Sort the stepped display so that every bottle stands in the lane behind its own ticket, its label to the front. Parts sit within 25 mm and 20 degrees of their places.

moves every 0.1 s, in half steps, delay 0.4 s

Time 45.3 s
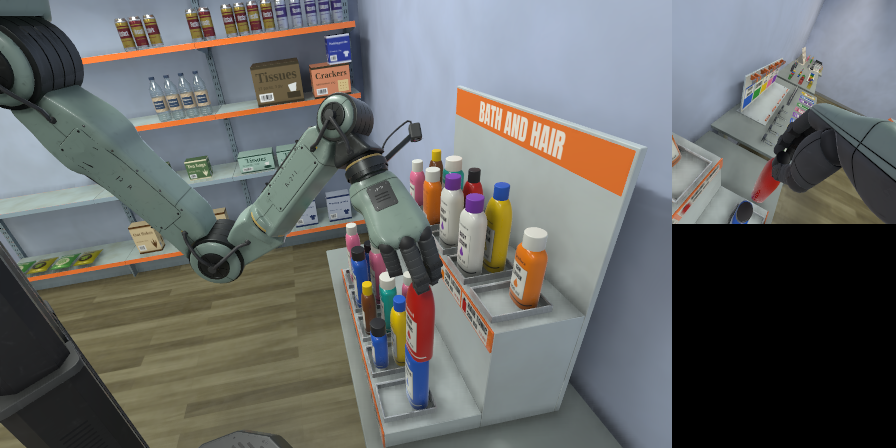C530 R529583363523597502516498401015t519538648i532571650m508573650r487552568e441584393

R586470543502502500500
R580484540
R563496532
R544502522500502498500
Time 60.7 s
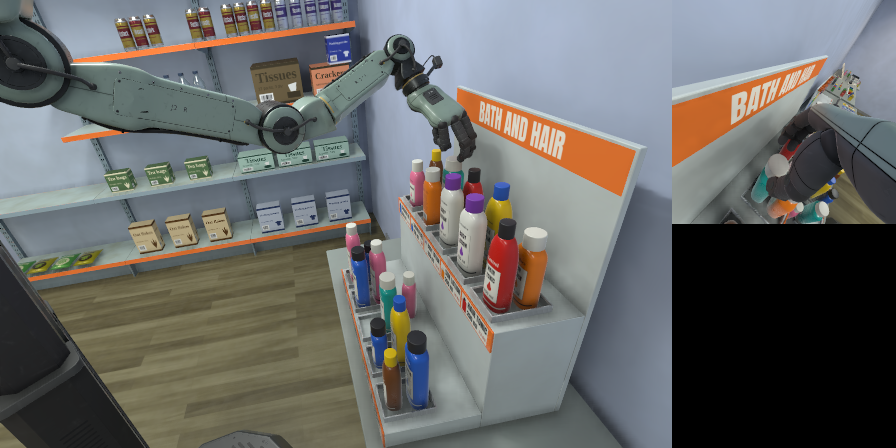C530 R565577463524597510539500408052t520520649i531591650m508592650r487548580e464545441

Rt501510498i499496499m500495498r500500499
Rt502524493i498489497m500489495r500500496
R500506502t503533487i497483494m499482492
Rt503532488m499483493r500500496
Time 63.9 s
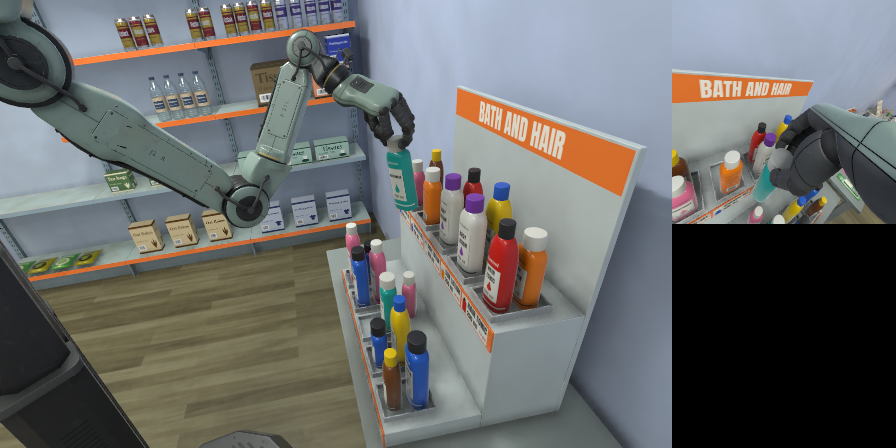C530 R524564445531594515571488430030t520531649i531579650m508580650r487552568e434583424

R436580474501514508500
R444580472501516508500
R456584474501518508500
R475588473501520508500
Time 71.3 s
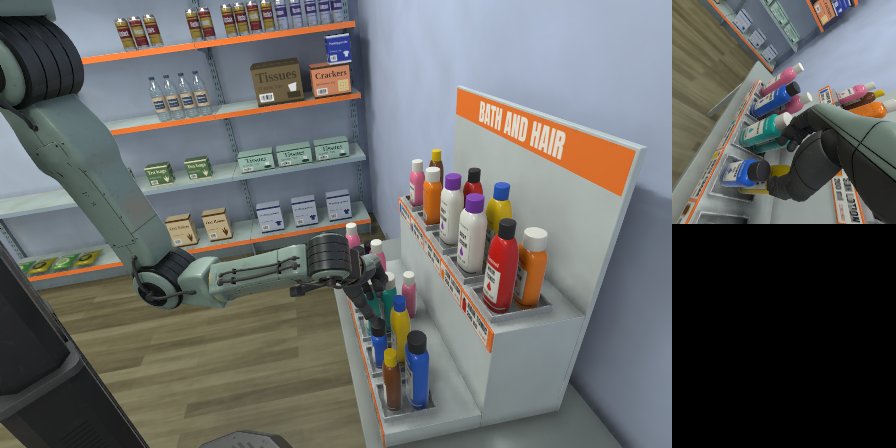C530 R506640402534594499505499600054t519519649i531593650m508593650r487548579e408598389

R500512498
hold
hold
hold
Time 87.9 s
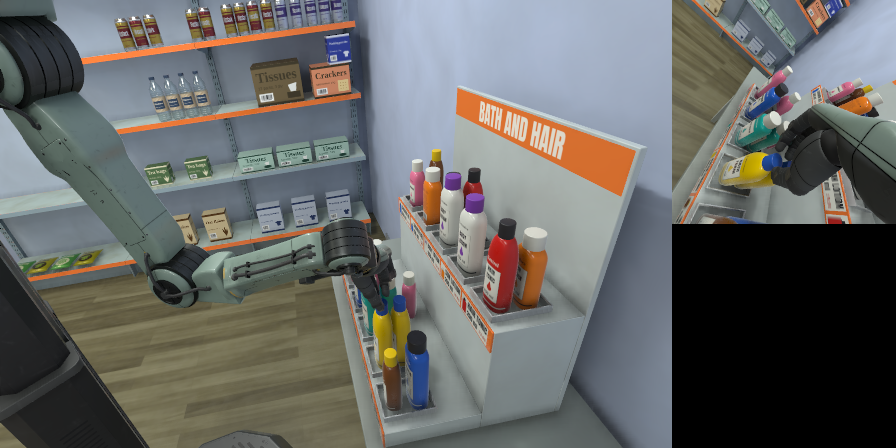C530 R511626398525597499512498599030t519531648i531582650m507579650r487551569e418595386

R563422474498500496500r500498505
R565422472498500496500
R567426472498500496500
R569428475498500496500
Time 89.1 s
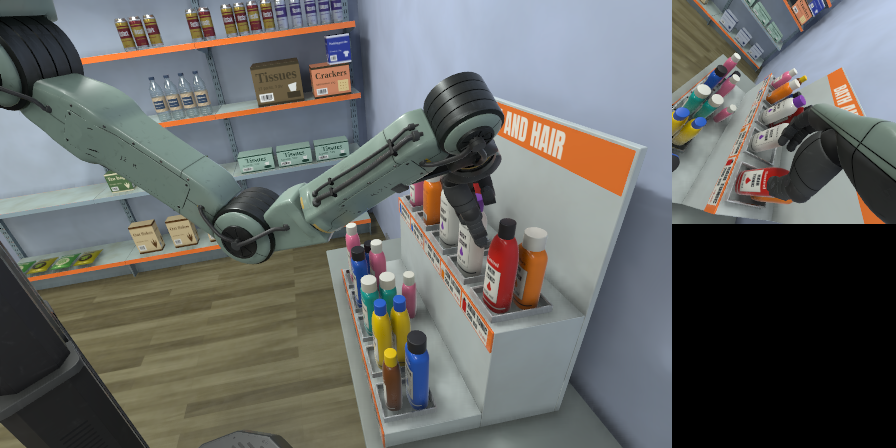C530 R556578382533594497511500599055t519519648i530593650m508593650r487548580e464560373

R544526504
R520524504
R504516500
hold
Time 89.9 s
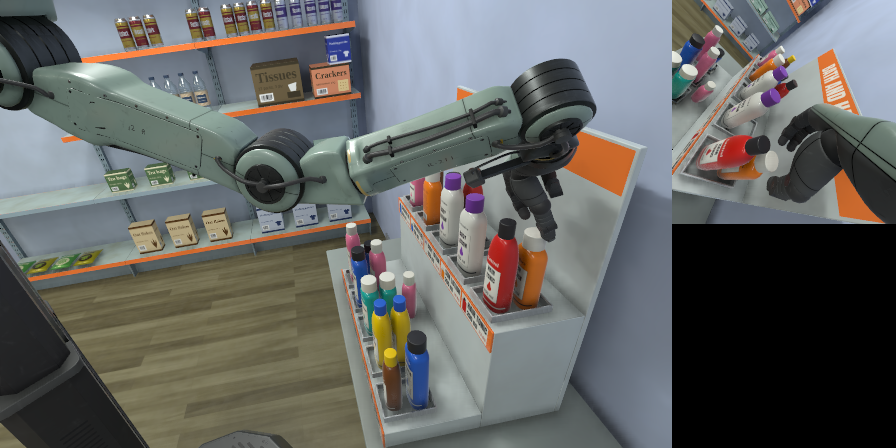C530 R577579381537593496512500599055t519519648i530593650m508593650r487548580e475542372

R502532502t500509500i500492500m500492500
R500528500t500511500i500490500m500490500
R498520500t500510500i500489500m500489500
R500510500t500509500i500489500m500489500
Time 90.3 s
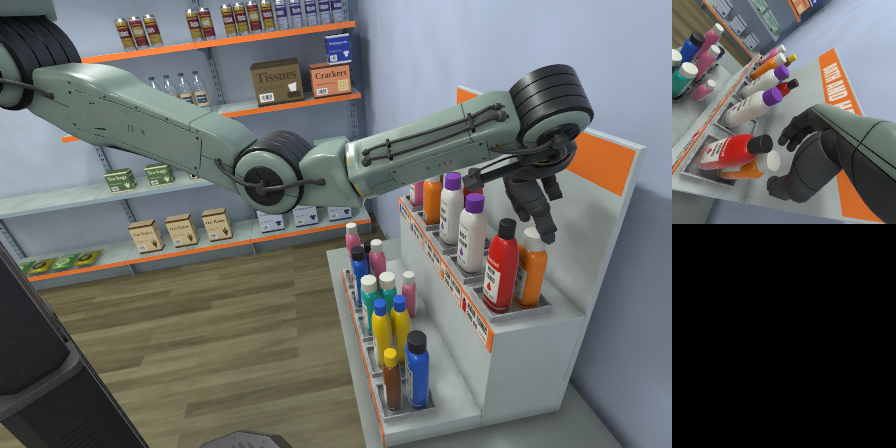C530 R577583381537593496512500599052t519521648i530591650m508592650r487548580e475543372

R500504500t500496500i500499500m500495500
Rt501499500i500499500m500499500
Rt502514497i499493498m499495498r500500498
Rt503529492i498486496m499488495r500500496
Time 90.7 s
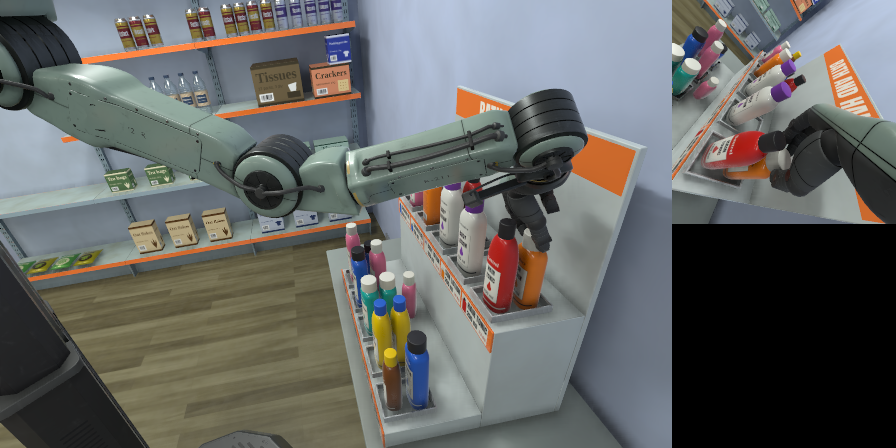C530 R577587381537593496512500599029t519531649i531580650m508579650r487548580e474544372

Rt503532490i498484495m499485494
Rt503532489i498482494m499484493r500500496
R500498502t504533489i498481494r500500497
R500492502t504533488m500484493r500500497
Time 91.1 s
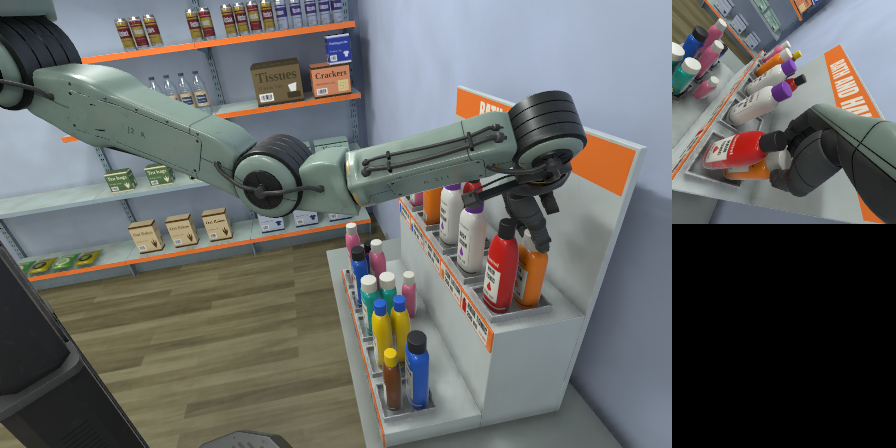C530 R577587381537593496512500599027t519532648i531579650m508577650r487548578e474544372

R500484502r500501497
R500472502t504534488i497481494r500501497
R499466506t504532489i497482494m499485493r500501497
R502468520t503531490m499486494r500501497
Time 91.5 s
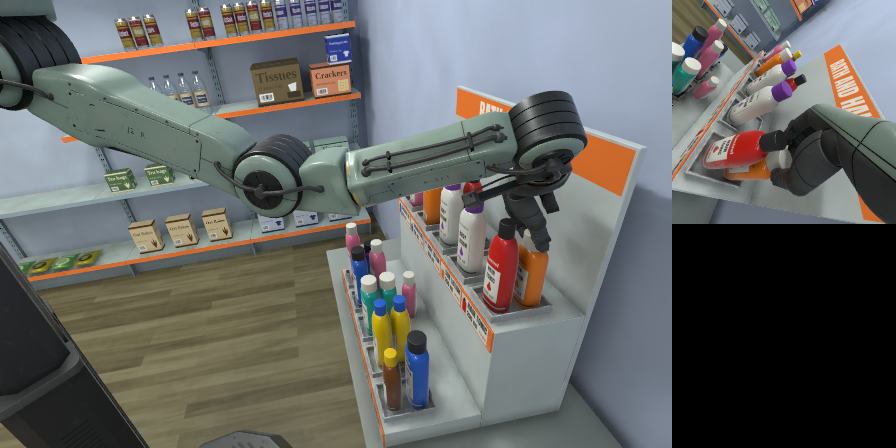C530 R577587381537593496512500599026t519532648i531578650m507576649r487548573e474544372

R506474541t503529490i497484495
R502482560t503528491m500487495r500501498
R495488572500500502500t503527492m500488495r500502499
R487494567502500502500i498485496
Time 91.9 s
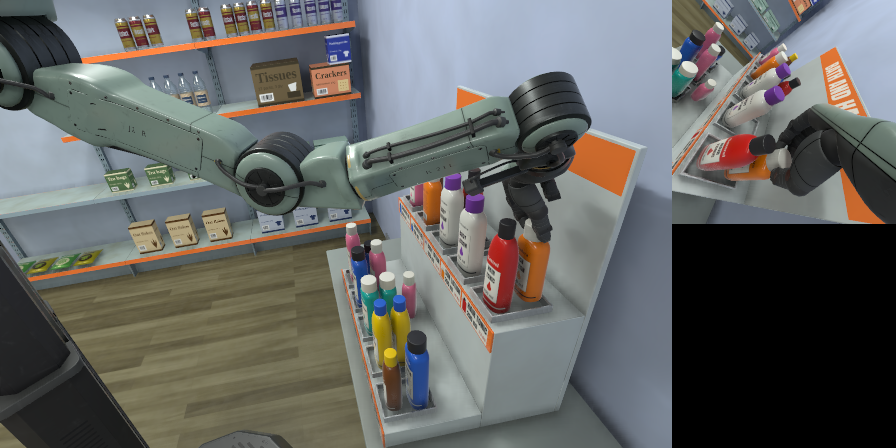C530 R577581383537593496512500599026t519532648i531578650m508576649r487550570e475543373

R485496555t503526492m499488495
R488498537
R494498521
R497498510t503525492m500489495
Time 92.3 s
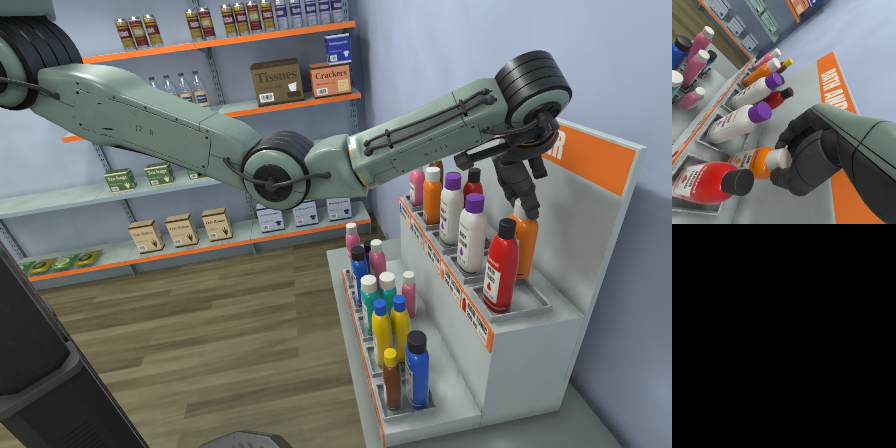C530 R576578397536593496512500599026t519532648i531578650m508576650r487552568e475546380

hold
hold
hold
hold
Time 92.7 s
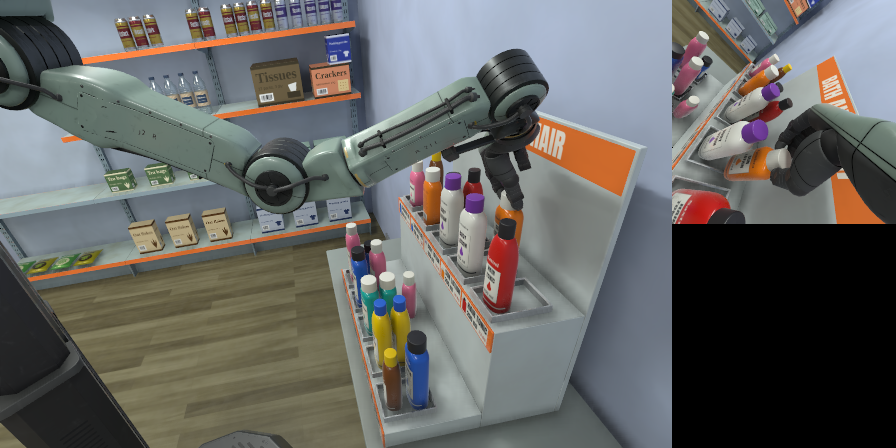C530 R575578403536593496512499599026t519532648i532578650m508576650r487552568e474549383

R498498500
R498498504
R493498511502500502500
R488498519
R487500529
R487508527502500502500
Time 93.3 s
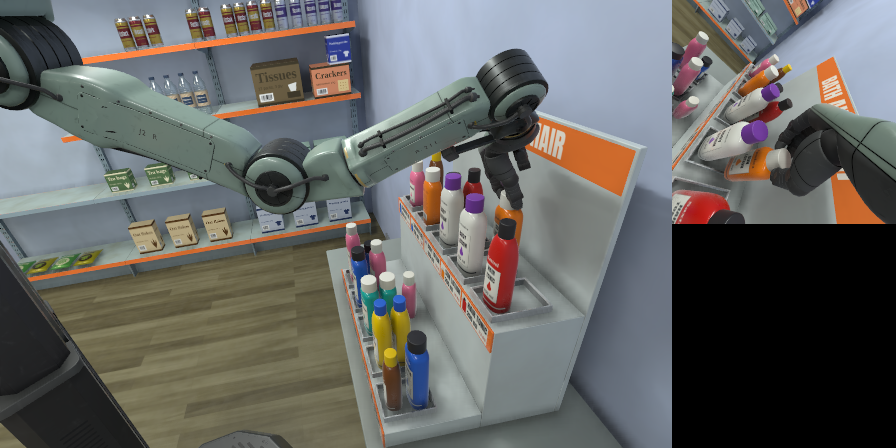C530 R575578403536593497512499599026t519532648i532578650m509576650r487552568e474549383

R492520515
R500528504
R502532498
R502526498
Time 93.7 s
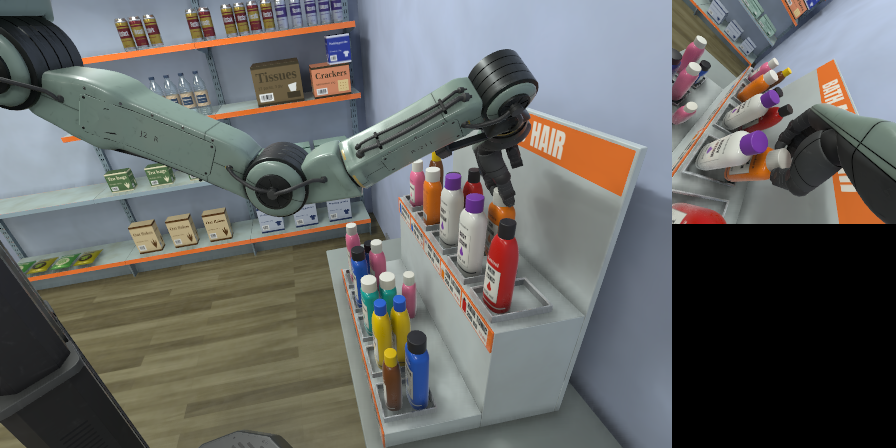C530 R572579408535594498512498599026t519532648i532578650m509576650r487552568e472552386

R504518500
R504510502
hold
hold
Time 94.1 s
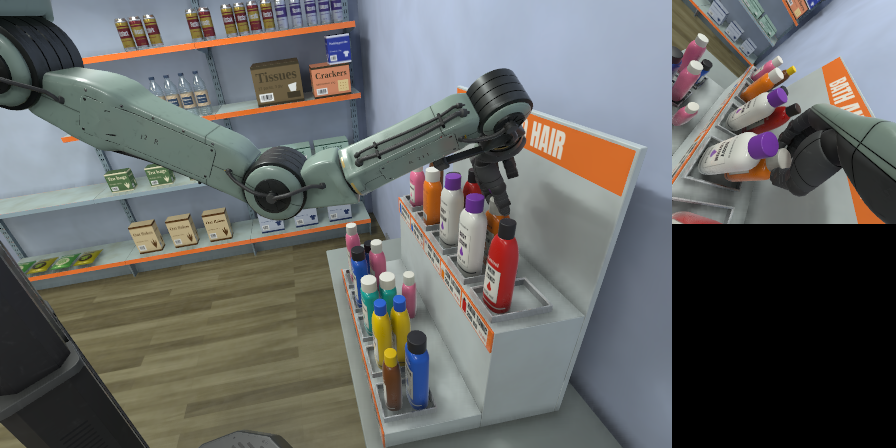C530 R572586408534594498512498599026t519532648i532578650m509576650r487552568e471553386

Rt504526492i497485495
hold
Rt502514497i498492498m499494498
R500500500t499500500i501500500m500500501
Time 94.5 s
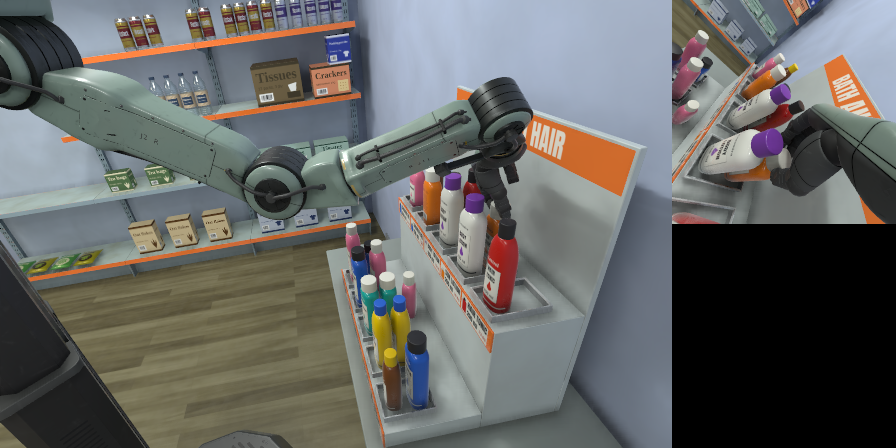C530 R573587409534594498512498599026t519532648i532578650m509576650r487552568e472553386

Rt500499500m500501500
Ri500501500
R500494500t500500499m500501499
R498484500t500499500i499501500m500501500
R499468506500502500500t500496500i500505500m500505500r500500501
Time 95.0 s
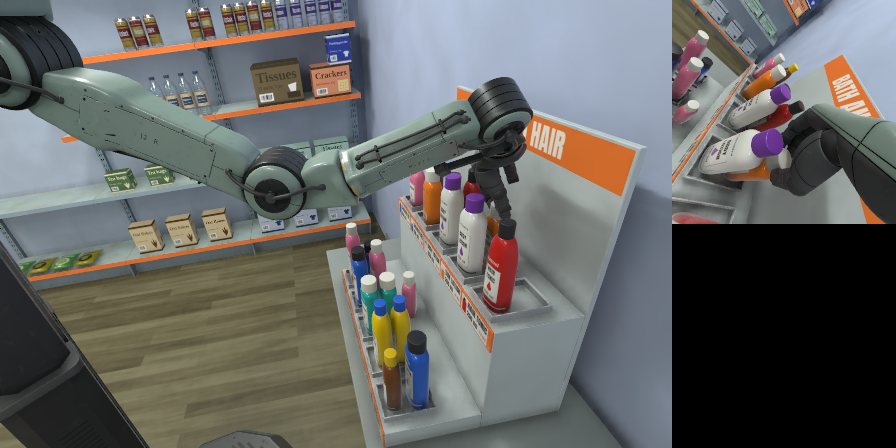C530 R573587409534594498512498599029t519530649i532579650m508577650r487552568e472553386

R498452516500506502500t500492500i500510499m500511500r500498505
R496440536500510504500t501491500i500510499m500512500r500497508
R492438560499516506500t501495500i499506500m500508500r500497508
R490446579501520508500m500503500r500499506
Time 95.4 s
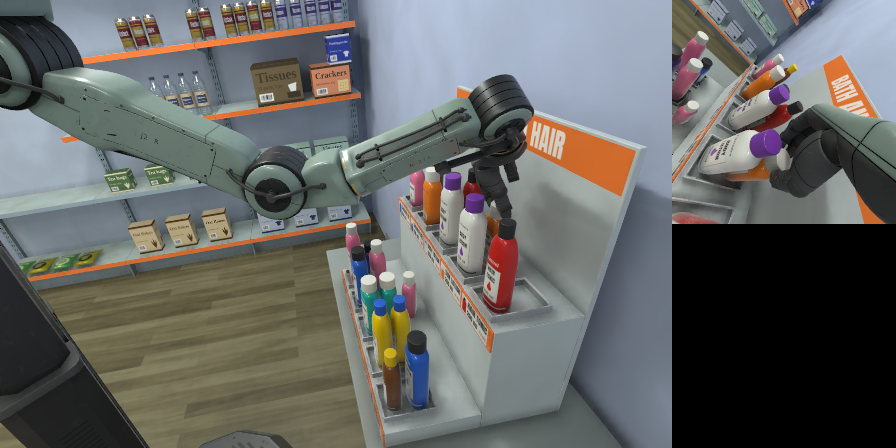C530 R573585409534594498512498599032t519529648i531581651m508579650r487552568e472552386

R489464589501524508500t500501500r500500504
R490484583499522506500
R489502569499516506500
R493510546500510504500
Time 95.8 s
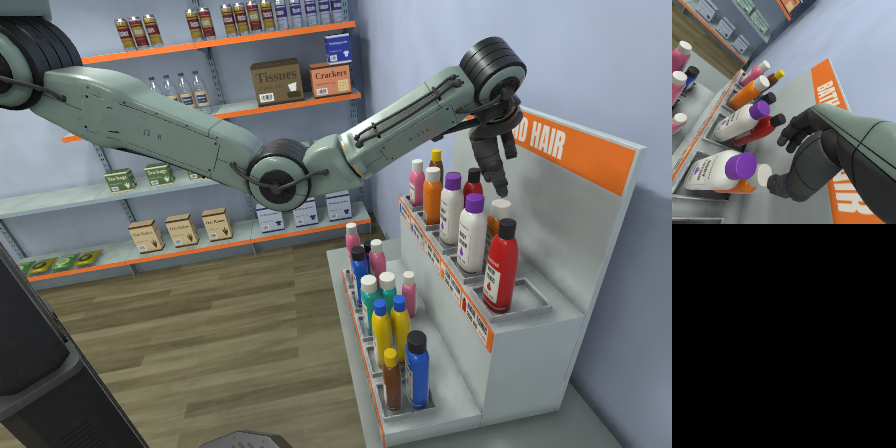C530 R572572418531595495522498598051t520521648i531591650m508591650r487548576e474550393

R498516520500506502500
R500514504
R498508500
hold
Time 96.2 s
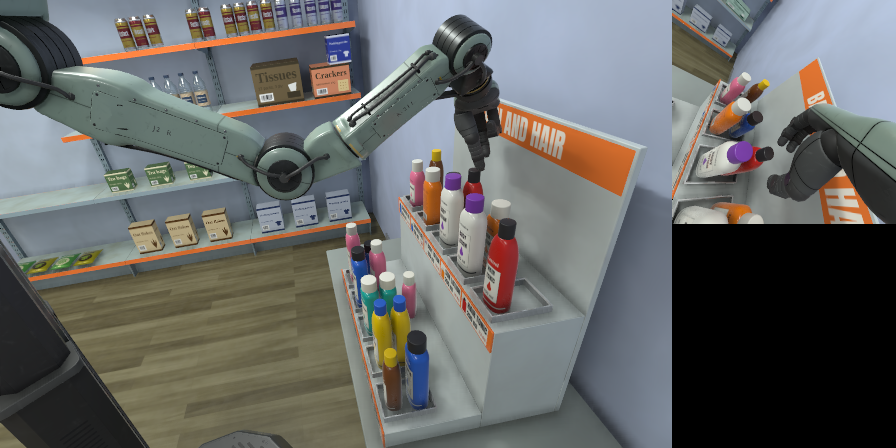C530 R569570435524597490536500593050t520522648i531591650m508591650r487549579e472552403

hold
hold
R502510500t500503500i500496500m500496500
R502520500t500507500i500492500m500493500
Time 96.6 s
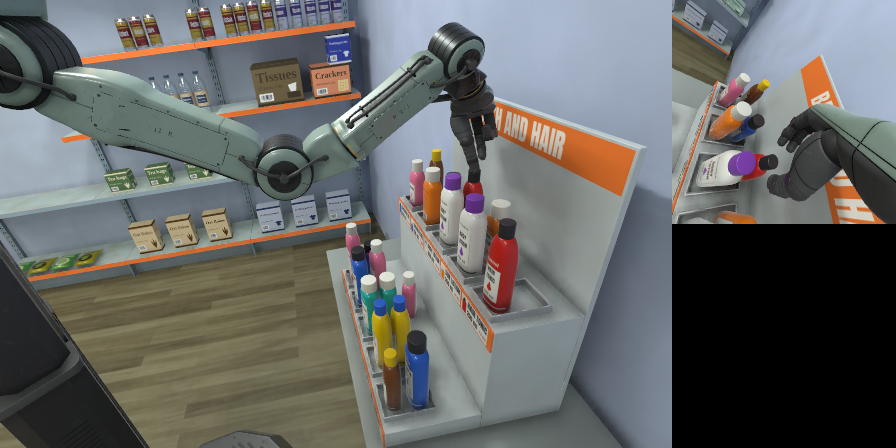C530 R569572436524597490537500593050t520522648i531591650m508591650r487549579e471553403

R500522500t500510500i500489500m500490500
R500520502t500511500i500489500m500490500
R500518502t500510500i500489500m500489500
R500516500t500509500i500489500m500489500
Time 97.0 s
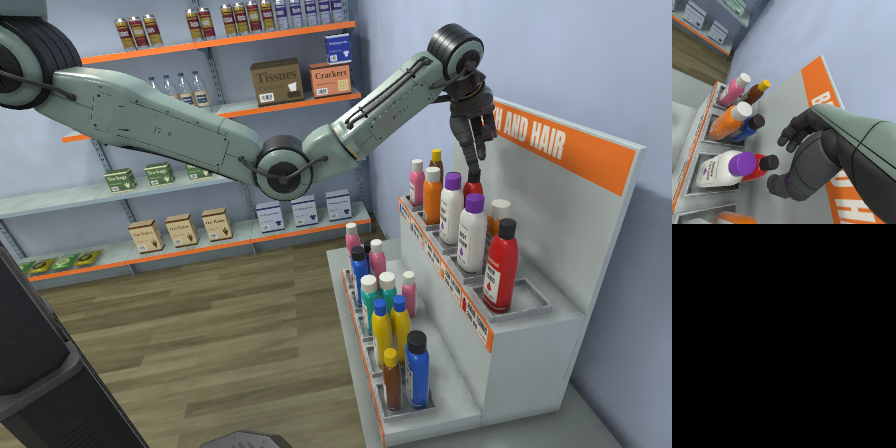C530 R569574436524597490537500593047t520523648i531589650m508589650r487549579e471554403

R500512500t500503501i500493500m500495500
R500510500t500499500i500497499m500499500
Rt502514496i499492497m499495497r500500499
Rt503528490i498487495m499489495r500500496
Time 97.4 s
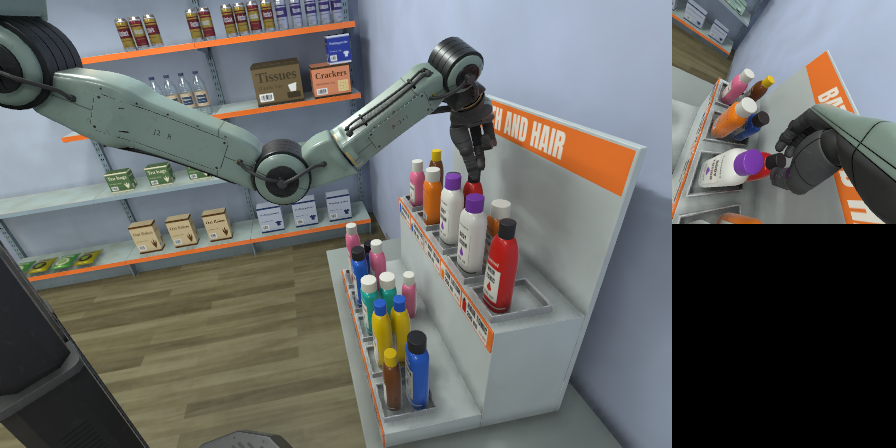C530 R569578437524597490537500593021t520535649i531575651m508576650r487549579e470555403

Rt505537484i497482493m499484492
Rt505536485r500500496
Rt505536485i496480492m499483492r500500497
Rr500500497
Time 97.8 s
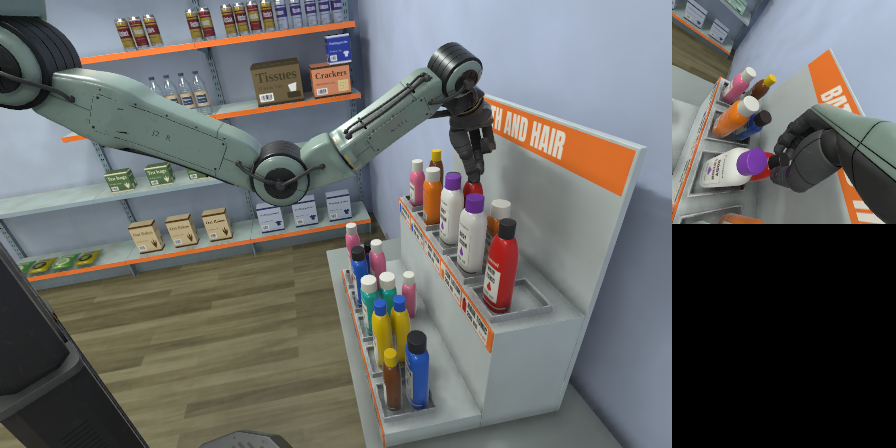C530 R569579437524597490537500593018t519535649i531572650m508572649r487549579e470556403

R500502500r500501497
R500494500
R500482500t505534487i496481493m499484493r500501497
R504458500
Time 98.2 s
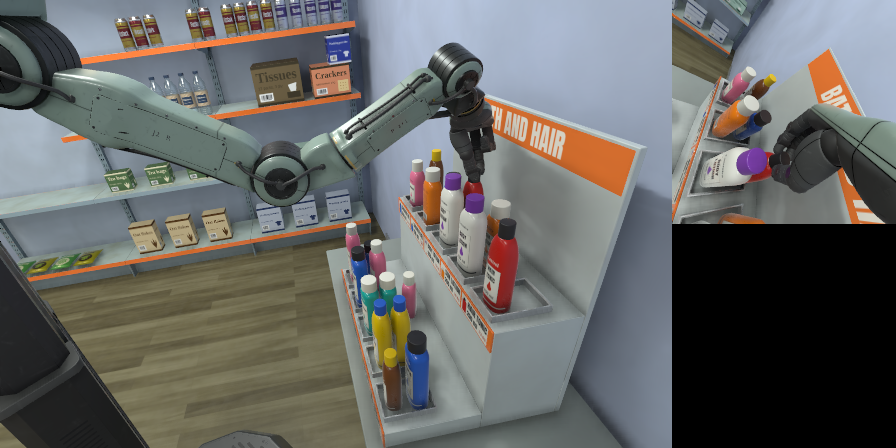C530 R569579436524597490537500593015t519537648i532572650m508572649r487549574e470556403

R504438496t505533487m499485493r500501497
R509420489502500498500t504531488i495482493
R512406481t504530488m499486493r499501498
R511398473502500500500t504530489m499486494
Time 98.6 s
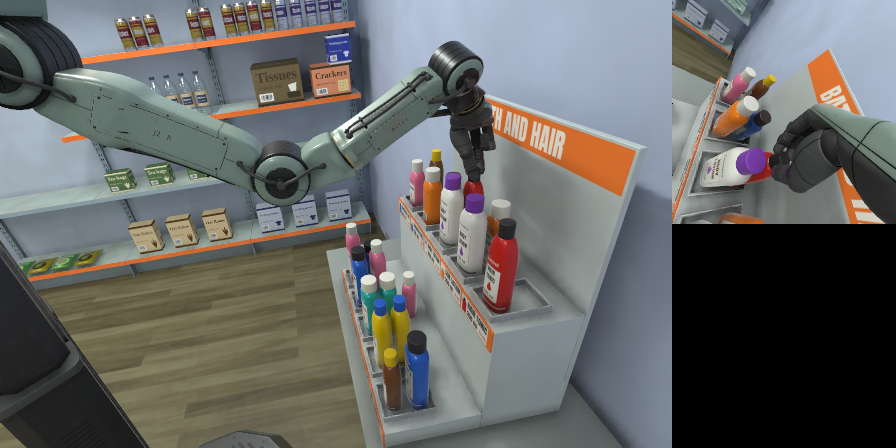C530 R569577436524597490537500593015t519537648i532572650m508572650r487550570e471554403

R507400467
R504406456502500502500
R503412446
R503432434
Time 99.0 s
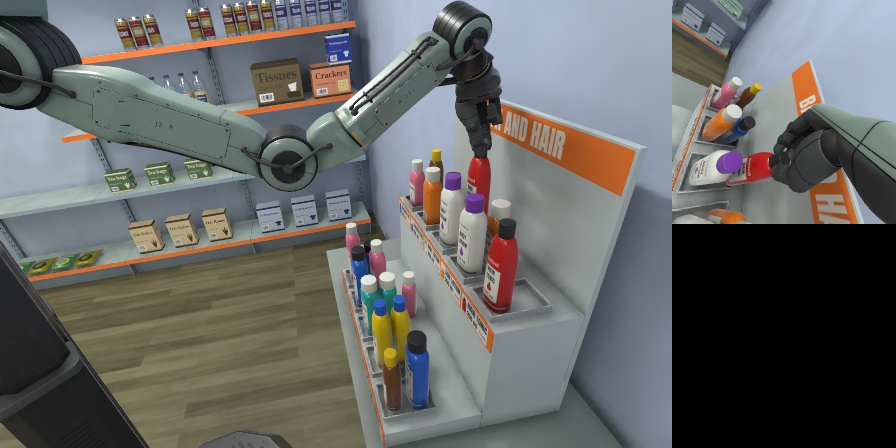C530 R571559434524597491537499593016t520537648i531572650m508572649r486551567e477543401

R504452422500500502500
R507474410498500502500
R512494403
R513518407498500500500
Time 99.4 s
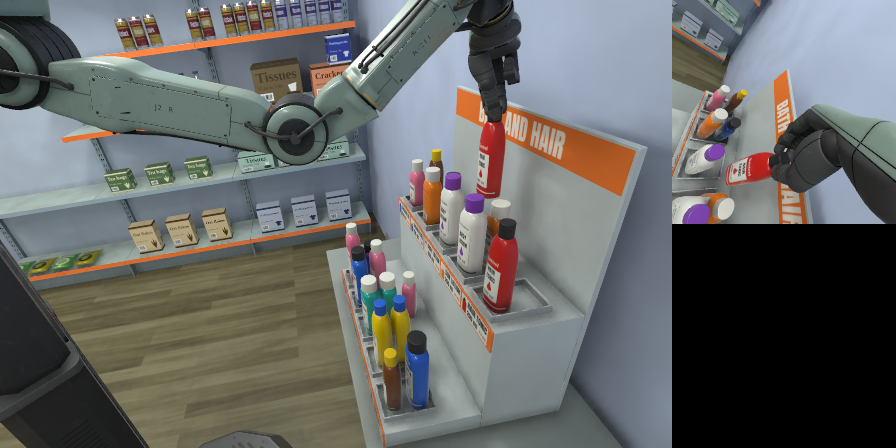C530 R573539423524597492537498593016t520537648i531572650m508571650r486551567e483531395

R512538417498500500500
R509560433
R508572444500500498500
R506570458t503529489i497482493m500487494
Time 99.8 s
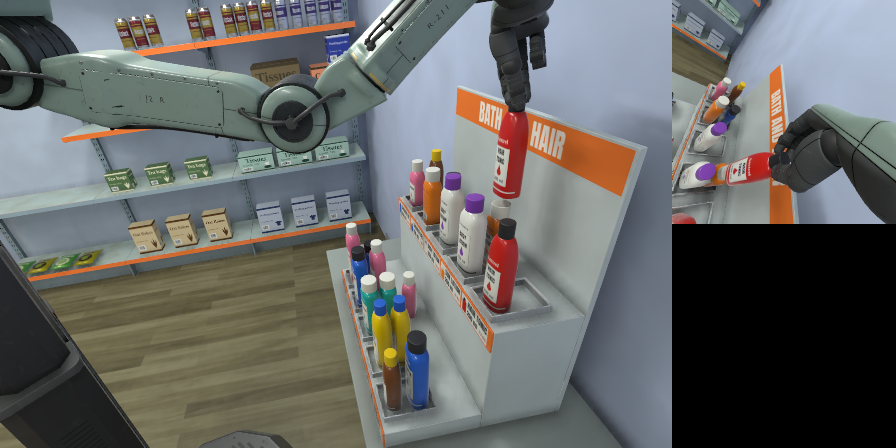C530 R575536403523597491537500593016t520537648i531572650m508571650r486551567e484526383

R503558470
R498540482
R497522492
R496508498
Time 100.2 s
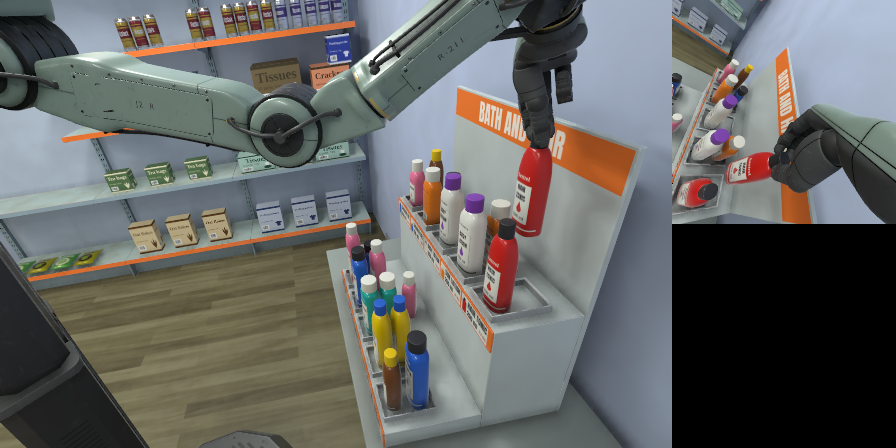C530 R578549388523597491537500593016t520537648i531572650m508571650r486551567e481531376

hold
hold
hold
hold
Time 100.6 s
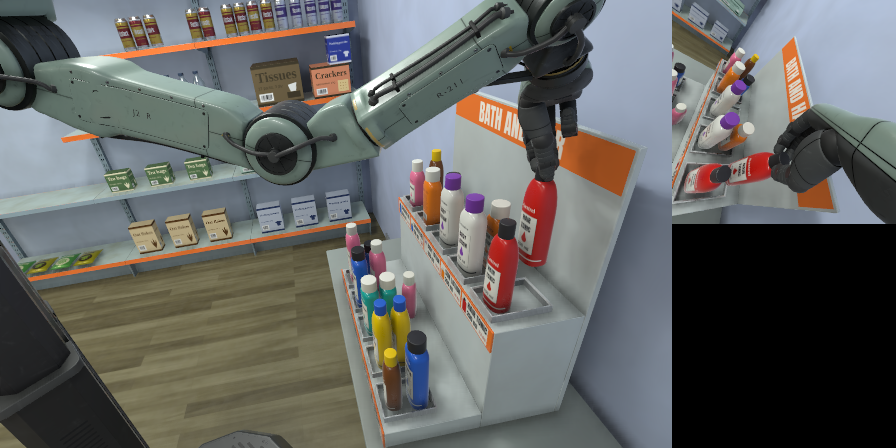C530 R578558385523597491537499593016t520537648i531572650m509572650r486551567e480534375

hold
hold
R498496502
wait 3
R498506496502500500500
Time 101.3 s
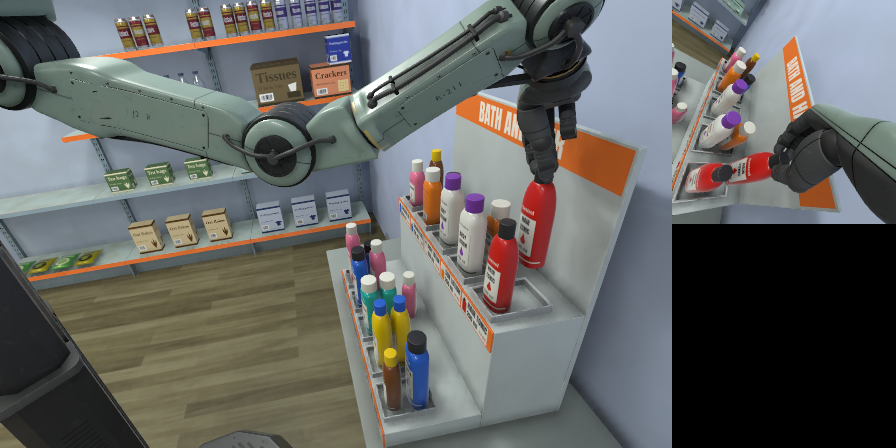C530 R578558385524597491537500593016t520537648i531572650m509572650r486551567e480534375

R497518492
R495538487502500500500
R494552483504500500500
R491560485
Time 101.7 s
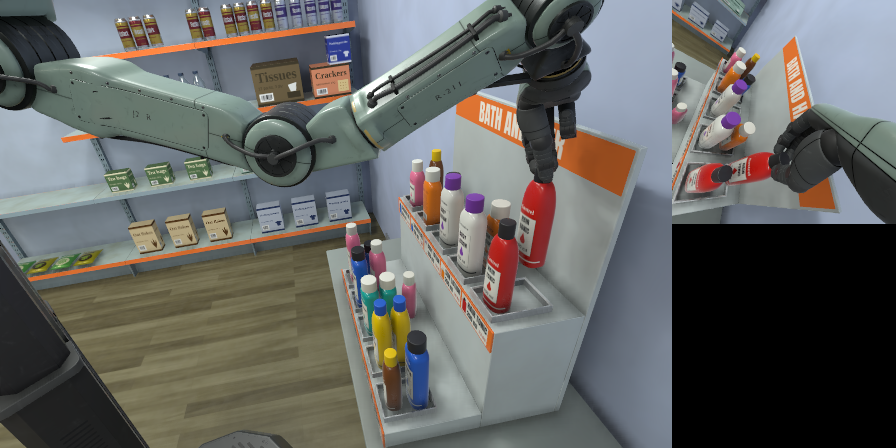C530 R577558385523597492537499593016t520537648i531572650m509572650r486551567e479534375

R493560491502500500500
R496552498
R498538500
R498526502
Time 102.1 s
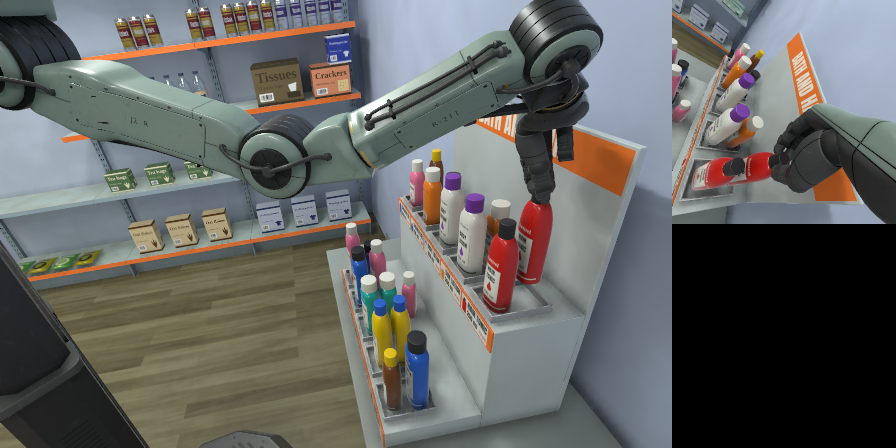C530 R576569382523597494537497593016t520537648i531572650m509572650r486551567e477539373

R498518500
R500508500
hold
hold
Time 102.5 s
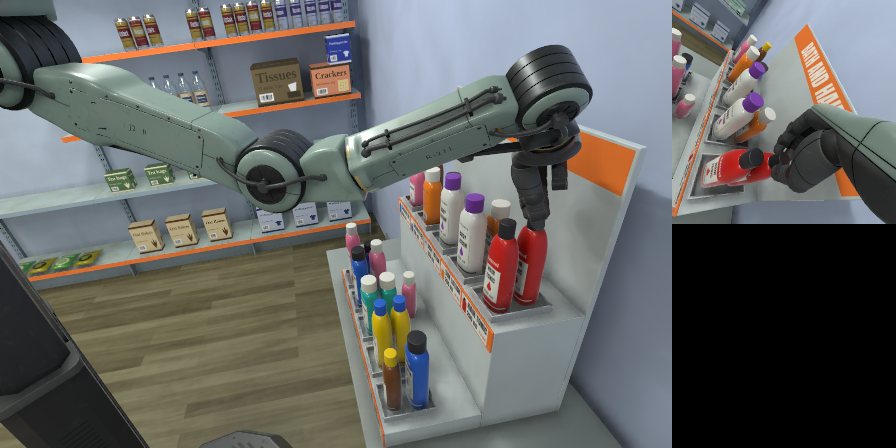C530 R576579381523597494537497593016t520537648i531572650m509572650r486551567e475543373

hold
Rt502522493i497487496m499490496
Rt501508498i499495499m500497499
Rt500499500i500501500m500501500
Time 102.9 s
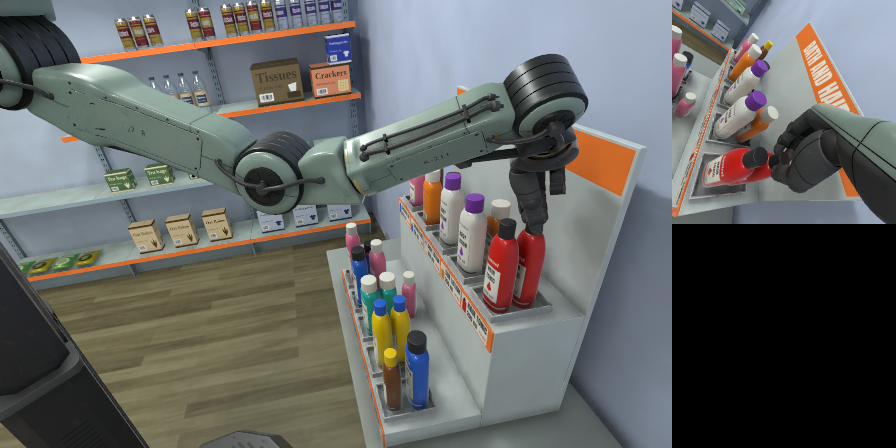C530 R576579381523597494537497593016t520537648i531572650m509572650r486551567e475544373

R500500500
R500492500m500501500
R500480500t500500499i500501500
R493466509502500502500t500498500i500503500m500503500
R484458522501500506500t500494500i499508499m500507499r500499504
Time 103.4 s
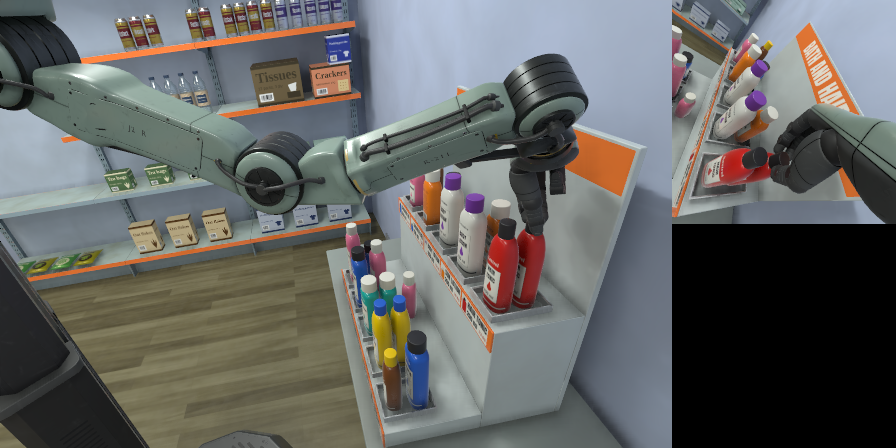C530 R576579381523597494537497593020t520535649i532574651m509573650r486551567e475544373

R471464545503500512500t500492500i499510499m500510500r500499506
R461474566504500519500t500491500i499510499m500511500r500499507
R456490578506500521500t500490500i500510500m500511500r501499507
R456502580506500521500i500507500m500508500r501499506
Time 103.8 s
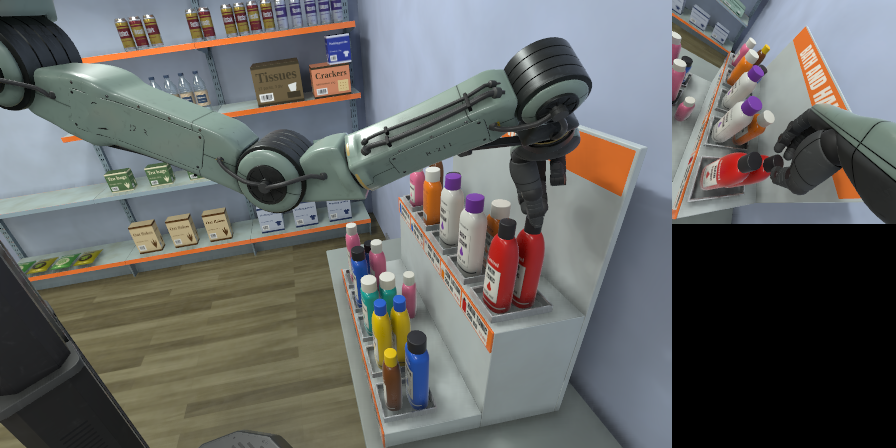C530 R574573383521598495537497593025t520532648i531578650m509577650r486551568e476543374

R461508566504500519500t500496500r501499504
R469508549505500515500r500499502
R481512528
R493518509502500504500r500500501
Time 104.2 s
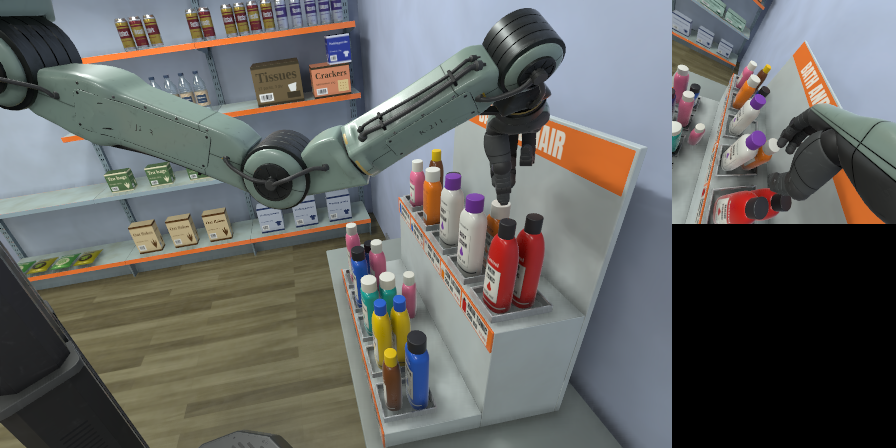C530 R564570399507600498537499593050t520521648i531590650m509590650r487549577e475546381

R500512502
hold
hold
hold
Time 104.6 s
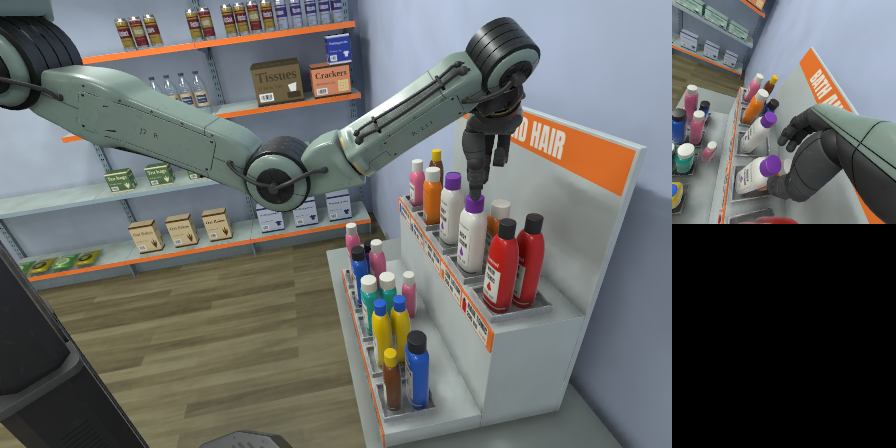C530 R559573407500600500537500593052t520520648i531592650m509591650r487548579e474549384

R498512500t500502500i500499500m499498500
R498526500t500505500i500495500m499495500
R500532500t500509500i500492500m500491500
R500528500t500511500i500490500m500490500
R500520500t500510500i500489500m500489500
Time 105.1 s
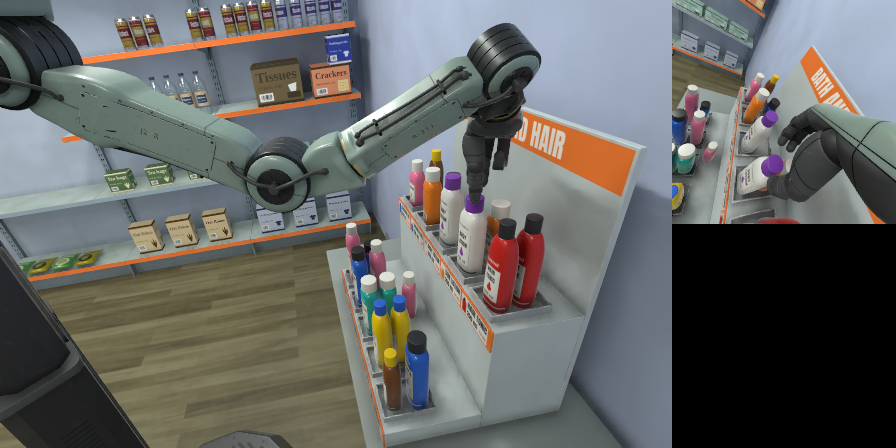C530 R560573407500600500537500593052t520520648i531592650m509591650r487549580e474549385

R500510500t500510500i500489500m500495500
Rt500501500i500495500
Rt500505498i499498499m500496498
Rt502519494i498492497m499489496r500500497
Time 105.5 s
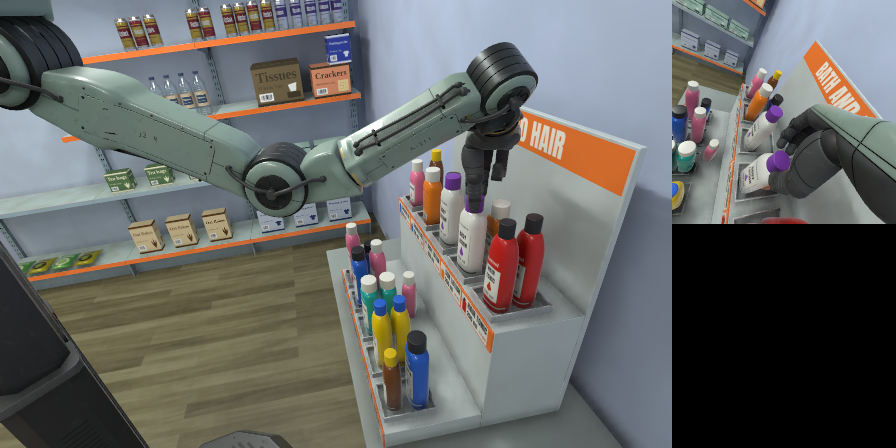C530 R559580407500600500537500593033t520530648i531582650m508581650r487549580e472552385

R500502500t504533488i498485495m499484493r500500496
Rt504535487i498483494m499482492
Rt504535487i498482494m499482492r500500497
Rr500500497
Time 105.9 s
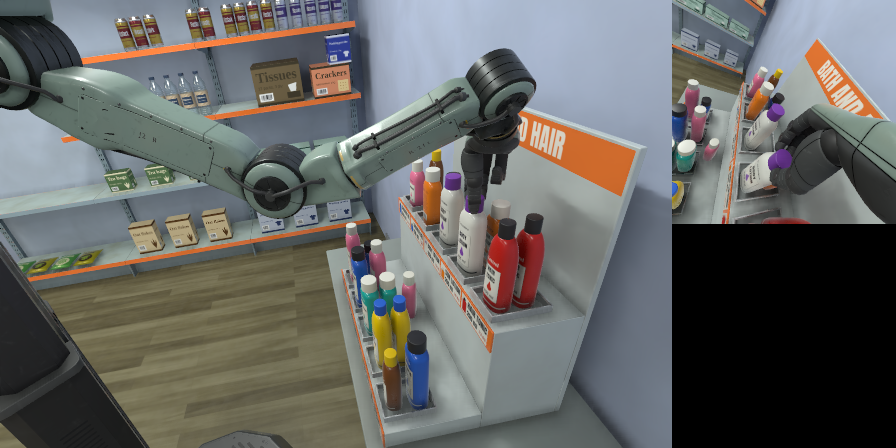C530 R559581407500600500537500593027t519532648i531578650m508578650r487549580e472552385

Rr500500497
Rm500482493r500500497
R500502502r500501497
hold
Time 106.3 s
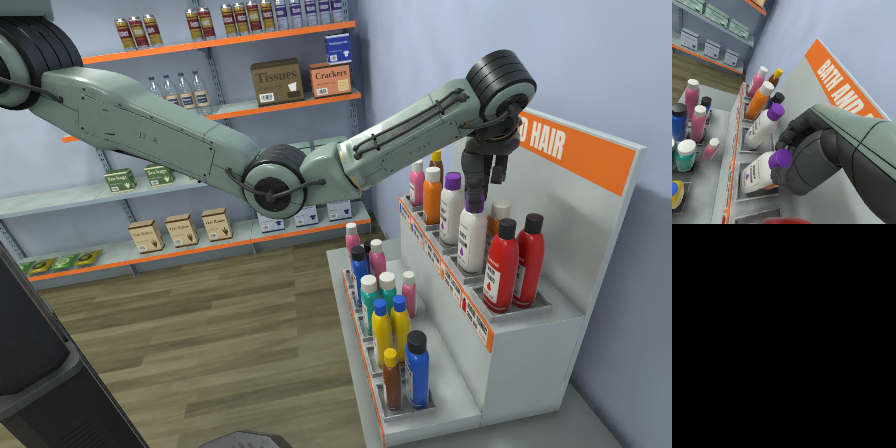C530 R560581406500600500537500593024t520534648i531577650m507577649r487549575e472552385

Rr500501497
hold
hold
R500494500t504534487r499501498
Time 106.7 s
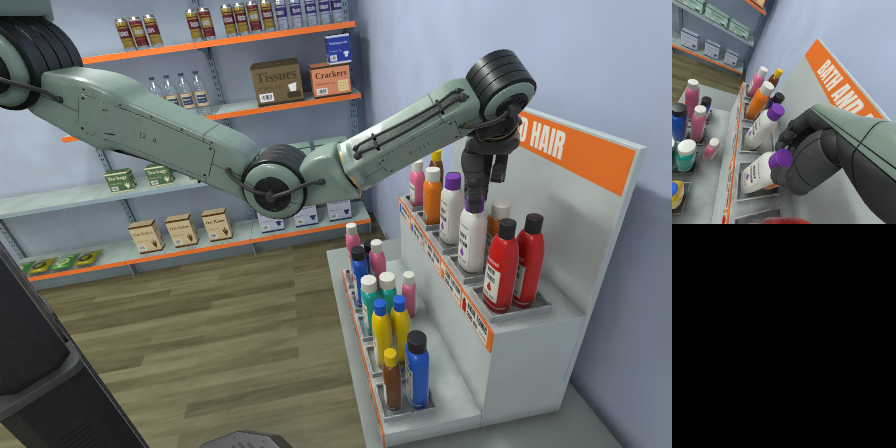C530 R560581407500600500537500593024t520534648i531577650m507577650r487549571e472552385

R500482500
R498462502
R496442504
R493420509
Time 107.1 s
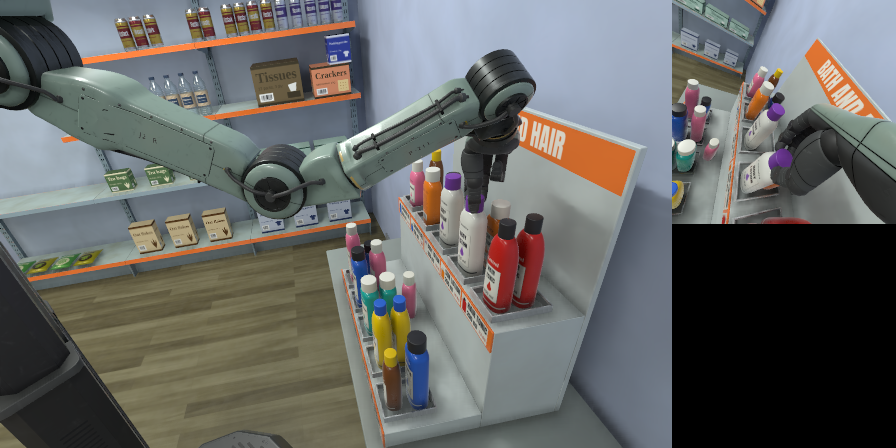C530 R559581407500600500537500593024t520534648i531577650m507577650r487550569e472552385

R492408515502502502500t503533488m500483493r500501500
R498402522502504504500
R503402526502504504500
R507406529
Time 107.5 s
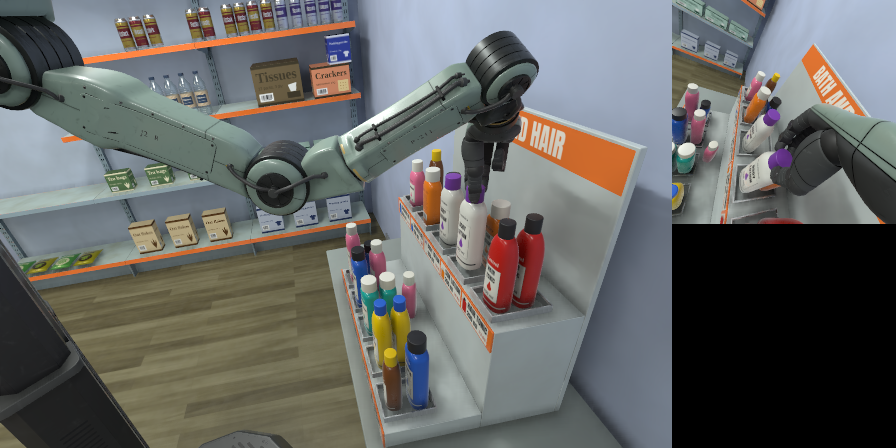C530 R559572407500600500537500593024t520534648i532577650m507577650r486551567e475548385

R511416529502502500500
R521436530500502498500
R529456531499500494500
R537482532501500492500
